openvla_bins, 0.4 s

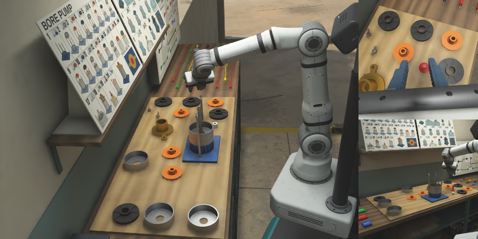R 69 -129 1582, -9 36 93, 96 -20 17, 36. Base. Camera 871, -9 -85 -51

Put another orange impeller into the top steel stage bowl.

93 156 181 132 163 147 83 128 128 128
